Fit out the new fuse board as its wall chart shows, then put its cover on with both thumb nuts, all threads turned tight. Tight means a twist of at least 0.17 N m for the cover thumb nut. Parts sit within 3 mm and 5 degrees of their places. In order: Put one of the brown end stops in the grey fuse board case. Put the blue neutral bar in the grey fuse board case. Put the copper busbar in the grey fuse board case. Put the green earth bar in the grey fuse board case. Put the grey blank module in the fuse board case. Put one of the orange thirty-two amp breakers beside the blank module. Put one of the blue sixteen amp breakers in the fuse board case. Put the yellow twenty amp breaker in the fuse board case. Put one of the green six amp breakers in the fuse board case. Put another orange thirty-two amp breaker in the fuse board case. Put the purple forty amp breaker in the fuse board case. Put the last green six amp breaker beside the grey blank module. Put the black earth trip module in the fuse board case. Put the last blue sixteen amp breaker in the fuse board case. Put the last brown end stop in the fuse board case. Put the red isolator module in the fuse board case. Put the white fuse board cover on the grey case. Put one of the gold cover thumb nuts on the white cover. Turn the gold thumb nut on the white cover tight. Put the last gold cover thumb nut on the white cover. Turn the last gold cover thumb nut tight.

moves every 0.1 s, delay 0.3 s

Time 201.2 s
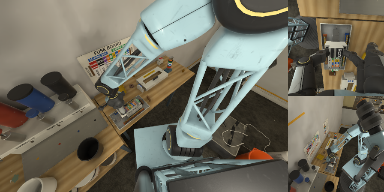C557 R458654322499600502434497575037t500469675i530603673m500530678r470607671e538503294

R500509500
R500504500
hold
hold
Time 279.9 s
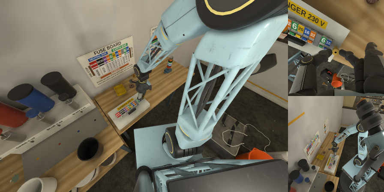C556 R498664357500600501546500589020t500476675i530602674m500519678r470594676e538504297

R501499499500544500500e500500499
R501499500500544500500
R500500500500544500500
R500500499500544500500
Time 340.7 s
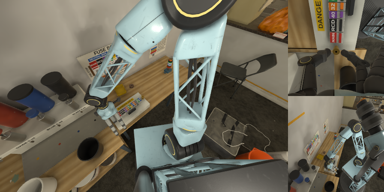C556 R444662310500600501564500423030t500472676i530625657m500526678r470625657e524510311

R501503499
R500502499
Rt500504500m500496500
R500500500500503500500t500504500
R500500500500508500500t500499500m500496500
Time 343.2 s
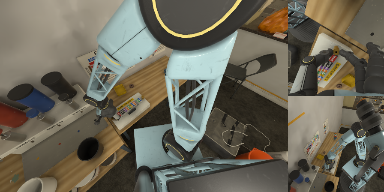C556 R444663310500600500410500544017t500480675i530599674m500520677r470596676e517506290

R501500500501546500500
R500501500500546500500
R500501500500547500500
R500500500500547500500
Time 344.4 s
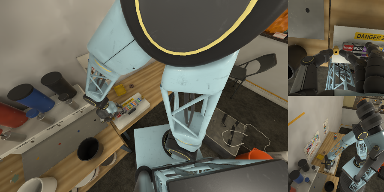C556 R444663310500600500578500563017t500480675i530597676m500519677r470595676e513505283

R500501500500538499500
R500501500501520500500
R500500500
R500500500500500500500
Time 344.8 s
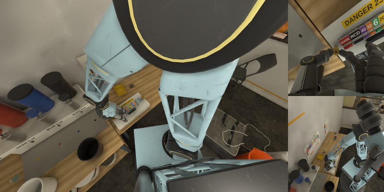C556 R444663310500600500600500500017t500480675i530597676m500519677r470595676e512505280

hold
hold
R500498500t500504499i500499500m500492497
R500496500500497500500t500501500i500499500m500499500
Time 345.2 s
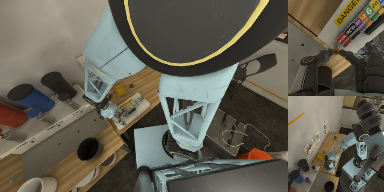C556 R444663310500600501598500482017t500480675i530597676m500519677r470595676e512505279

R500495500500482500500t500499500i500501500m500501500
R500496500500465500500i500501500
R500498500500456500500t500496500i500506497m500504500r500505497
R500499500500454500500t500493501i500514491m500506501r500516492
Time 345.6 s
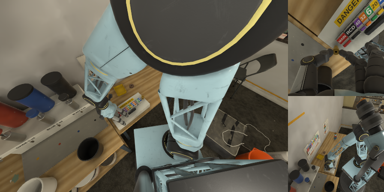C556 R444662310500600500599500484015t500480675i530596676m500519677r470595676e512505279

R501500500500454500500i500516490r500517491
R501500500500454500500t500495501i500516489r500516490
R501500499500454500500i500513490m500502500r500513490
R500500499500454500500i500511492r500512491
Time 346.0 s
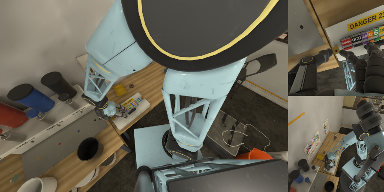C556 R444661310500600501592500540022t500477675i530603673m500522677r470601673e514505281

R500500500499454500500r500508493
R501500500499454500500i500504497
R501500500500455500500r500502498
R501500500500455500500
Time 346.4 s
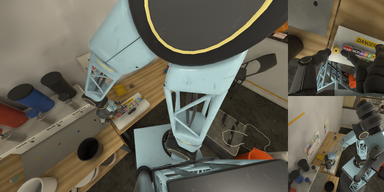C556 R444661310500600501548499588030t500473676i530621660m500526678r470620661e515505283

R500500500500454500500
R500500500500454500500
R501500500500455500500
R501500500500455500500
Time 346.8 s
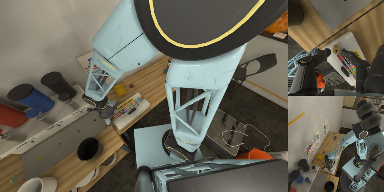C556 R444661310500600500484500599030t500472676i530625657m500526678r470624657e516505285

R501500501500454500500
R500499500500454500500
R500499500500455500500
R500500500500455500500
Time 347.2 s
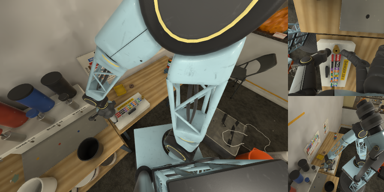C556 R444661310500600501427499568030t500472676i530625657m500526678r470625657e517505288

R501500501500454500500
R501500501500454500500
R501500500500454500500
R500500500500455499500
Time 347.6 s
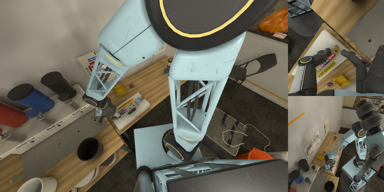C556 R444661310500600501400500509030t500472676i530625657m500526678r470625657e518505290

R500500500500455499500
R500500501500455500500e502501506
R500500500499454500500
R499500500500454500500
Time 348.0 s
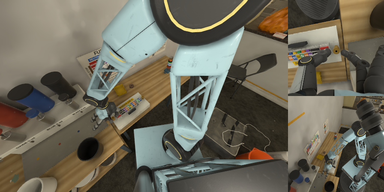C556 R444661310500600501416500445030t500472676i530625657m500526678r470625657e519505293

R499500501500454500500
R500499500500453500500
R500500500500452500500
R500503500500451500500
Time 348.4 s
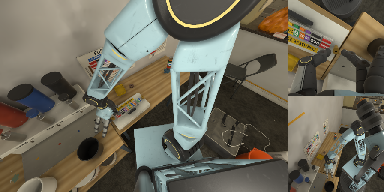C556 R444661310500600501468501405030t500472676i530625657m500526678r470625657e520506297

R500504500499458500500
R500502500500477500500
R501500500500493500500
hold
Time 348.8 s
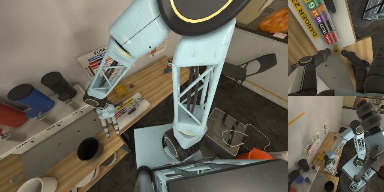C556 R444662310500600501536501407030t500472676i530625657m500526678r470625657e522507302

hold
R500502500t500503500m500497500
R500504499t500505500m500495500
Rt500505500
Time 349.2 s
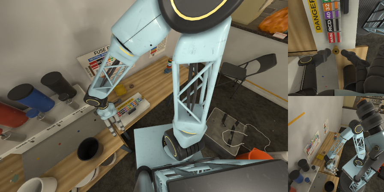C556 R444662310500600500555500416030t500472676i530625657m500526678r470625657e522508305

Rt500505500m500495500
R500500500500502500500t500501500m500495500
R500500500500507500500m500495500
R500500500500523500500t500504499m500497499
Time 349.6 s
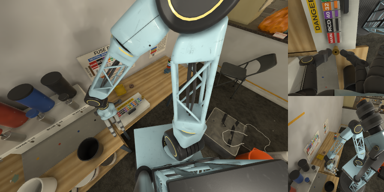C557 R444663310500600500554500416023t500476676i530625657m500522678r470625657e522508306

R501500500500540500500t500507498i500497502m500492497r500495504
R500500500500548500500t500511496i500493506m500486494r500493506
R500500500500548500500t500511496i500493506m500486494r500492506
R501500500500548500500t500511496i500492506m500485494r500492506
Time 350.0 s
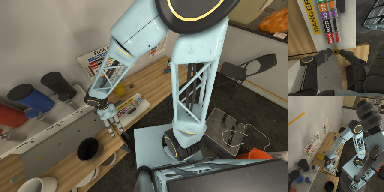C556 R444663310500600500542500409020t500476676i530625657m500520679r470625657e521508304

R501500501500548500500i500492506r500492506
R501500500500548500500i500492506r500492505
R501500500500547500500i500492505r500492505
R501500500500547500500i500492505r500492505
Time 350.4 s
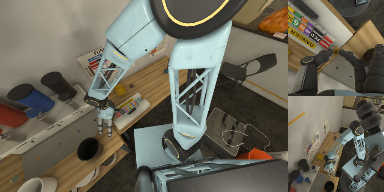C556 R444663310500600500474500403018t500478676i530617663m500519678r470616663e519507299

R501500500500546500500i500493504r500492505
R501500500500546499500t500509497i500493504r500492504
R501500500500545499500i500494503r500492504
R501500500500545500500i500495502r500493504
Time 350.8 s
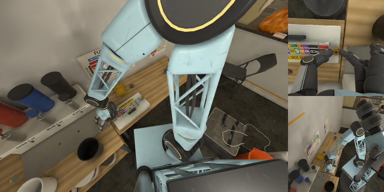C556 R444663310500600500419500442018t500479676i530607670m500520678r470607670e518506294

R501500500501545500500i500496502
R501500500500546500500i500496502
R501500500500546500500
R501500500500546500500
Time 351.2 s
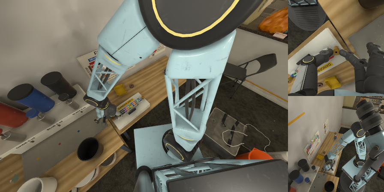C556 R444663310500600500400500504018t500479676i530599674m500520678r470597675e516506291

R501500500500545500500
R501500500500545500500
R501500500500545500500
R500500500500545499500
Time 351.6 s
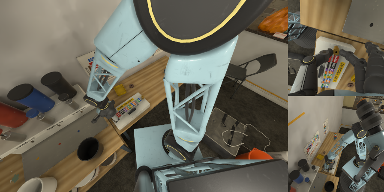C556 R444663310500600500424500564018t500479675i530596676m500520678r470595676e515505288

R500500500500546499500
R501500500500546500500
R501500500501545500500
R501500500501545500500
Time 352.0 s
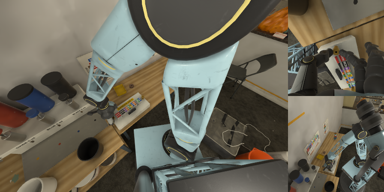C556 R444663310500600500478500598017t500479676i530596676m500520678r470595677e514505286

R500500500500546500500
R500500500500546500500
R500500500500545500500
R500500500500545500500
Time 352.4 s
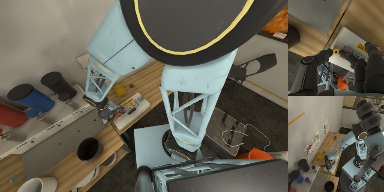C556 R444663310500600501542500591017t500479676i530596676m500520678r470595677e513505283

R500500500500546500500
R500500500500546500500
R500500500500545500500
R500500500501535500500
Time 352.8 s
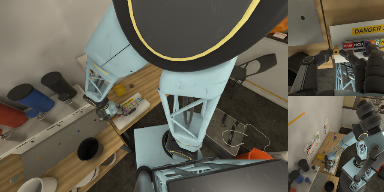C556 R444663310500600500589500546017t500479676i530596676m500520678r470595677e512505281

R500500500500518500500
R500499500500505500500
hold
hold
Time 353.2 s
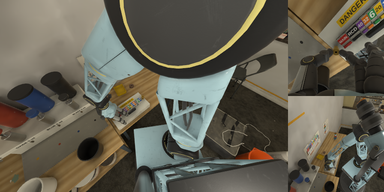C556 R444663310500600500599500486017t500479676i530596676m500520678r470595677e511505278

R500497500t500504498m500492497
R500495500500497500500t500499500m500499500
R500494499500482500500m500501500
R500496500500466500500
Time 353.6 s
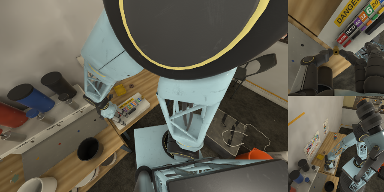C556 R444663310500600500598500482017t500479676i530596676m500520678r470595677e511505278

R500498500500457500500t500496500i500508496m500504500r500509496
R500499500500455500500t500493500i500517490m500506500r500517491
R500500499500455500500i500520487r500517490
R501500500500455500500i500516489r500514491
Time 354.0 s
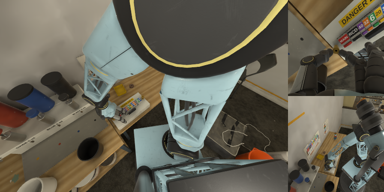C556 R444661310500600500600500506017t500479675i530596676m500520678r470595677e513505279

R501500500500455500500i500513490r500511491
R501500500500455500500r500510491
R500500500500455500500i500506495r500508493
R501500500500455500500r500506495
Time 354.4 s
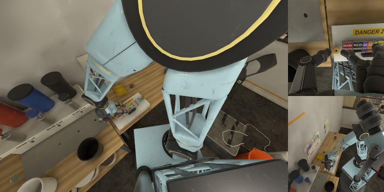C556 R444661310500600501576500565029t500473675i530615665m500525678r470613667e514505281

R501500500500455500500
R501500500500455500500i500501499
R500500500500455500500
R500500500500455500500
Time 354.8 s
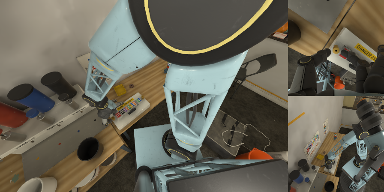C556 R444661310500600501521500598030t500472675i530623658m500525678r470623658e515505283

R501500500500455500500
R501500500500455499500
R501500500500456499500e501501502
R500500500499456500500
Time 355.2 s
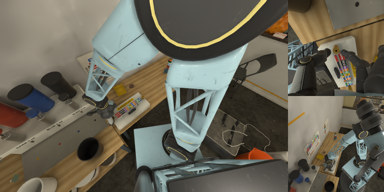C556 R444661310500600501457499590030t500472675i530624657m500525678r470624657e516505285

R500499500499455500500
R501499501500455500500
R500500500500455500500
R500500500500455500500
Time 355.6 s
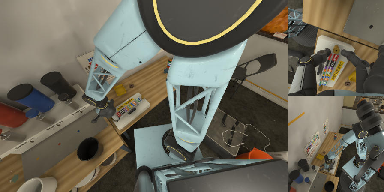C556 R444661310500600500411500546030t500472675i530624657m500525678r470624657e517505287

R500500501500455500500
R500500501500455500500
R500500500500456500500
R500500500500456500500
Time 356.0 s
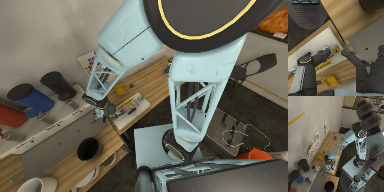C556 R444661310500600500402500482030t500472675i530624657m500525678r470624657e518505289

R501500500500455500500
R500499500500455500500
R500499500500454500500
R500500500500453500500
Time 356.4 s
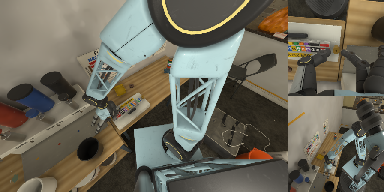C556 R444661310500600501432500427030t500472675i530624657m500525678r470624657e519505292

R500503500500453500500
R500504500500457500500
R500503500500472500500e499501506
hold
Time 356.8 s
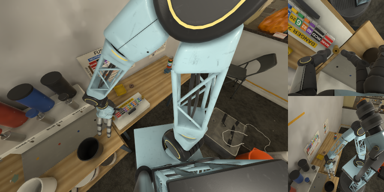C556 R444661310500600501492501400030t500472675i530624657m500525678r470624657e520506295

hold
hold
hold
hold
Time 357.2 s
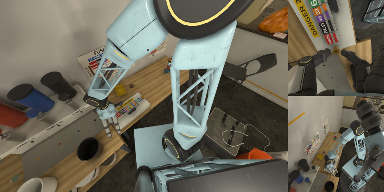C556 R444662310500600501534501406030t500472675i530624657m500525678r470624657e520506298

R500502501t500503500m500497500
R500504501t500504500m500496500
Rm500496500
R500501500t500504500m500496500
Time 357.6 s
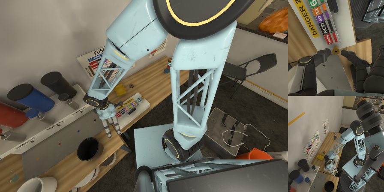C556 R444662310500600501533501406030t500472675i530624657m500525678r470624657e520506298

R500500500500502500500t500504500m500501500
R500500500500507500500t500504500
R500500500500522500500t500499500m500499500
R501500500500537500500t500502499i500498502m500492498r500498502
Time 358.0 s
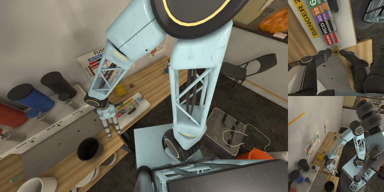C556 R444663310500600501533501405022t500476675i530624657m500522678r470624657e519507299

R501500500500545500500t500506498i500495504m500487496r500493506
R500500500500547500500t500508497i500493506m500485495
R500500500500547500500i500492506r500492506
R500500500500546500500t500507498i500492506m500486495r500492506
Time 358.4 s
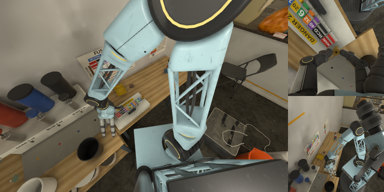C556 R444663310500600501496501400020t500478675i530623658m500521678r470623658e519507297

R500500500500546500500i500492506r500492506
R500500501500547500500i500492505r500492505
R500500501500547500500i500492505r500492505
R500500501500547500500i500492505r500492505
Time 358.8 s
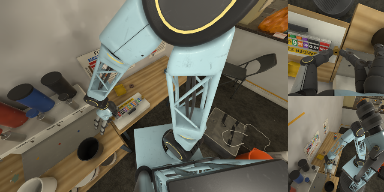C556 R444663310500600500434500424017t500479675i530614665m500520677r470614666e517506294

R501500500500546500500i500492505r500492505
R501500500500546500500i500492504r500492504
R501500501500545500500i500491504
R501500501500545500500
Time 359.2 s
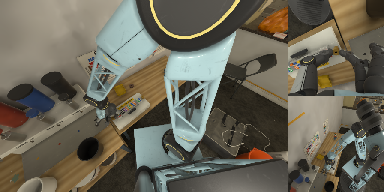C556 R444663310500600500402500483017t500479675i530605671m500520677r470604672e516506290

R501500500501544500500i500496502r500496501
R501500500501544500500
R501500500500545500500
R501500500500545500500
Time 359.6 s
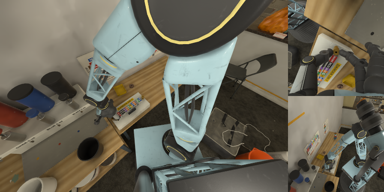C556 R444663310500600500411500546017t500479675i530596675m500520677r470597675e515505288

R501500500500545500500
R501500500500544500500
R502500500500544500500
R501500500500545500500
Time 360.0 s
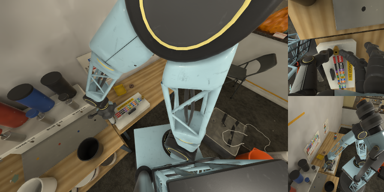C556 R444663310500600500456500590017t500479675i530594676m500520677r470594676e514505285

R501500500500545500500
R501500499500544499500
R501500499500544499500
R501500499500545500500
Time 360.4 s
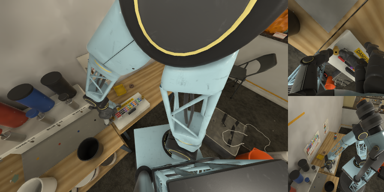C556 R444663310499600500520500598017t500479675i530594676m500519677r470594676e513505283

R501500499500545500500
R501500499500545500500
R500500499500544500500t500508497
R500500499500545500500
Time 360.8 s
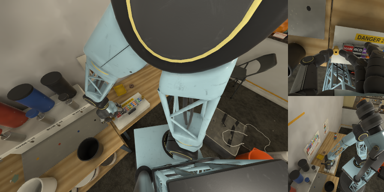C556 R444663310500600500575500567017t500479675i530594676m500519677r470594676e512505280

R500500499500546500500
R500500499500538500500
R500500500500520500500
R500500500500506499500
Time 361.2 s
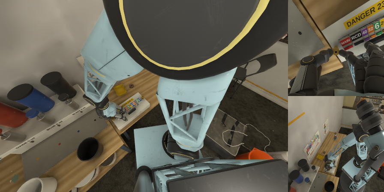C556 R444663310500600500600500508016t500479675i530594676m500519677r470594676e511505278

Rt500506498i500501500m500490497r500502500
Rt500503499i500506497m500494499r500506498
R500499499t500502499i500503499m500497499r500503499
R500497500t500501500i500499500m500499500r500498500
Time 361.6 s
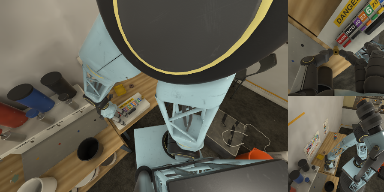C556 R444663310500600500598500481016t500479675i530594676m500519677r470594676e510505277

R500495500500492500500t500499500i500496502m500500499r500496501
R500495500500475501500m500501499
R501496500500460500500t500498500i500501500m500502500r500501500
R501498500500454500500t500494501i500515492m500506501r500516492
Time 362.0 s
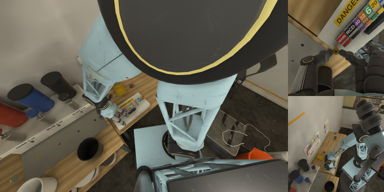C556 R444662310500600500598500482017t500479675i530597675m500519678r470596675e511505277

R500499500500454500500i500520489r500520489
R500500500500455500500t500495501i500519488
R500500500500455500500t500497500i500515489m500502500r500514490e501500502
R500500500500454500500i500511491r500511492
